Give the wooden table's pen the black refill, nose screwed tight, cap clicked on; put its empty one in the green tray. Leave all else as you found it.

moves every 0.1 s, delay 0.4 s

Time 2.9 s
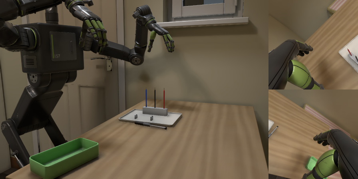C510 R465496468501600500585499447096t515488623i521606624m504606625r487607622l472604602e386476438 L532504555500600501415499552096t515512623i521394624m504394625r487393622l472396602e502513614

B507475538
B504485523
B501494509
hold
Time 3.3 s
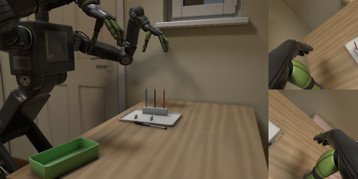C510 R478496466501600500594499465096t515488623i521606624m504606625r487607622l472604602e408476420 L527504564500600501406499534096t515512623i521394624m504394625r487393622l472396602e485513617

hold
hold
hold
hold
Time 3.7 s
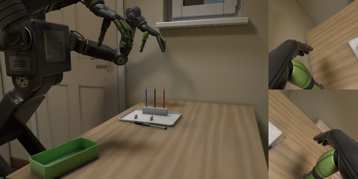C510 R484496466500600500596499473096t515488623i521606624m504606625r487607622l472604602e417476415 L524504568499600501403499526096t515512623i521394624m504394625r487393622l472396602e478513617

hold
hold
hold
hold
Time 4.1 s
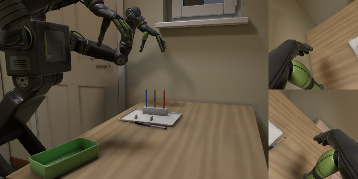C510 R483496466501600500596499473096t515488623i521606624m504606625r487607622l472604602e417476415 L524504568499600500403499526096t515512623i521394624m504394625r487393622l472396602e478513617

Ri501500500r500487501l500497502
Ri502500500m501500500r500460494l502476507
Ri502500500m502500500r502439468l506444494
Rm502500500r503449451l507439465
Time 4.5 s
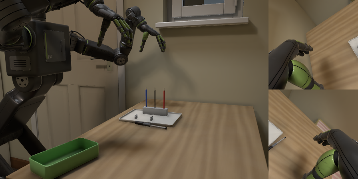C510 R483496466501600500596499473096t515488623i521606624m504606625r487607622l472604602e417476415 L524504568499600500404499526096t515512623i521394624m504394625r487393622l472396602e478513617

Rr502476453l504462454
Rr501495474l501490464
Rl500500488 L499499500
Rt500502501i501497501m500498500r500500497l501501495
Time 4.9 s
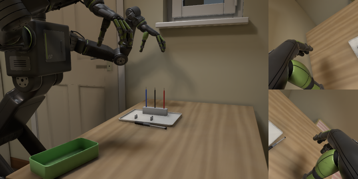C510 R483496466501600500596499473096t515488623i523605624m505606625r487564614l474576609e417476415 L524504568499600500403499526096t515512623i521394624m504394625r487393622l472396602e478513617

R499500503502499500500t500512501i501485501m500488500
R500501507504499501500t500511501
R500502509505499502500t500513501i500489500m500488500
R499502510506498502500t500512500i500490500m500488500
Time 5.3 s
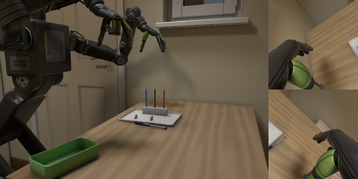C510 R483496466501600500596499473096t515488623i523606624m506606625r490540567l478538562e417476415 L524504568499600500403499526096t515512623i521394624m504394625r487393622l472396602e478513617

R499501512507498502500t500512500i500488500m500488500
R500501513508498502500t500511500i500489500m500488500
R500501514509498503500t500511500i500488500m500488500
R499501516510498503500t500510500i500488500m500488500
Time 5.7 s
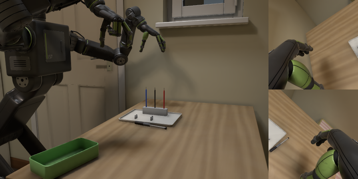C510 R484496469499600505597502474078t515500624i524590625m506594625r490540566l479539560e417477415 L524504568499600500403499526096t515512623i521394624m504394625r487393622l472396602e478513617

R499501519511498503500t500509500i500492500m500488500
R499500521513498504500t500510500i500494500m500495500
R499498523515498505500t500503500m500495500
R499496525517498505500t500504500
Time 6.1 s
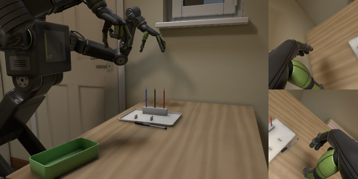C510 R484497475495599516597509478049t515514625i524577626m506579625r490540566l479539560e419478416 L524504568499600500403499526096t515512623i521394624m504394625r487393622l472396602e478513617

R499495527519499506500t500503499i499497499m500497499
R499492528521499507500t500501500i500500499m500499500
R499488530523499508500t500501500
R500483530525501509500i500501500
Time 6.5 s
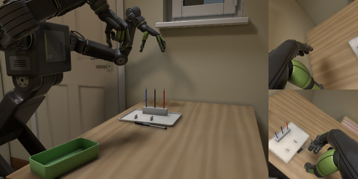C510 R484497485488593535597518484028t515525625i524567626m506569625r490540566l479539560e422481417 L524504568499600500403499526096t515512623i521394624m504394625r487393622l472396602e478513617

R501478530528502511500t500501500
R503474529530502512500
R507469526532504513500
R511465522533506515500
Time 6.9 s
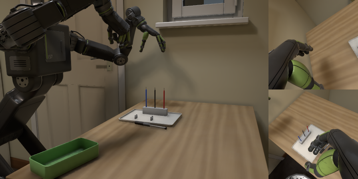C510 R483494498478576561595532494025t515526624i524566625m506566625r490540566l479539560e425486419 L524504568499600500403499526096t515512623i521394624m504394625r487393622l472396602e478513617

R516461516535507517500
R521458509537508519500
R528458500537509520500
R534459492538511522500e507517511
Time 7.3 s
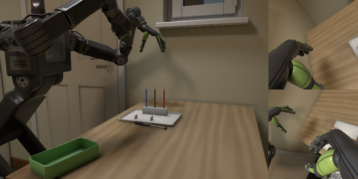C510 R485481512471537588587548508024t515527624i524566625m506566625r490540566l479539560e429494422 L524504568499600500403499526096t515512623i521394624m504394625r487393622l472396602e478513617

R541464482539513525500e505515509
R547471473539513527500e504512508
R552481465539514528500e503510507
R555492458539515530500e502507505
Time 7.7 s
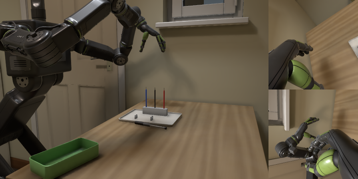C510 R495461517480478595574560530024t515527624i524566625m506566625r490540566l479539560e434502428 L524504568499600500403499526096t515512623i521394624m504394625r487393622l472396602e478513617

R555506453538515531500
R555520449538516533500
R551534449537516534500
R546546451535515534500
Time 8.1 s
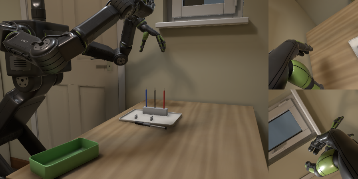C510 R518447505517427566557562554024t515527624i524566625m506566625r490540566l479539560e436507431 L524504568499600500404499526096t515512623i521394624m504394625r487393622l472396602e478513617

R539558454534514535500
R531567458533515535500
R521573464531514535500
R512578472529513535500
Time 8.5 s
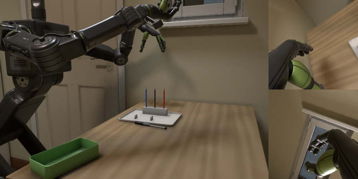C510 R546457479569428504543546578024t515527624i524566625m506566625r490540566l479539560e435499429 L524504568499600500403499526096t515512623i521394624m504394625r487393622l472396602e478513617

R503577481527511534500
R496575489526510533500
R489567496524509531500
R485557501521508527500
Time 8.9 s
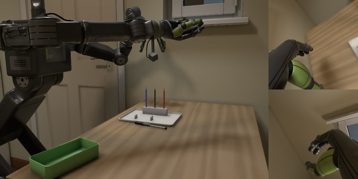C510 R559485462590471467541528587024t515527624i524566625m506566625r490540566l479539560e436488428 L524504568499600500403499526096t515512623i521394624m504394625r487393622l472396602e478513617

R485544502516507522500
R489527502510504514500
R492512502506502507500
R492510502504501505500
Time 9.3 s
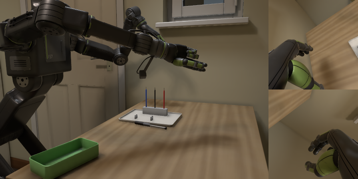C510 R559520457583531454544514589024t515527624i524566625m506566625r490540566l479539560e440476435 L524504568499600500403499526096t515512623i521394624m504394625r487393622l472396602e478513617

R493510502504501505500
R494509504504501505500
R494509503504501505500
R494510503504501506500
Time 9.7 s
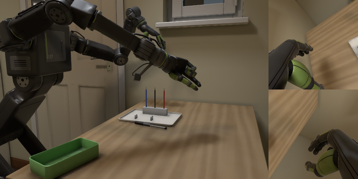C510 R554534458571556457547509588024t515527624i524566625m506566625r490540566l479539560e444468444 L524504569499600500403499526096t515512623i521394624m504394625r487393622l472396602e478513617

R494509502503501507500
R494509502503501507500
R490514504506503509500
R482525510511503515500
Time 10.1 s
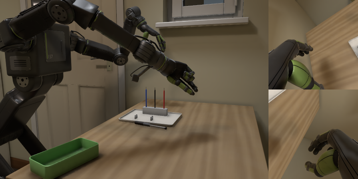C510 R552540459565564460548506588024t515527624i524566625m506566625r490540566l479539560e446468446 L524504569499600500403499526096t515512623i521394624m504394625r487393622l472396602e478513617

R477530513514503519500e503517498
R476528514514503518500e503519496
R477523514513503517500e501518496
R479518514511502515500e501518496
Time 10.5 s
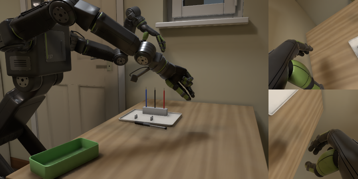C510 R549545461558573462549506587024t515527624i524566625m506566625r490540566l479539560e446469447 L524504569499600500403499526096t515512623i521394624m504394625r487393622l472396602e478513617

R481515512509502513500e502517497
R482512512509501512500e501516497
R484509511508501511500e500515497
R486507509507501509500e500514497
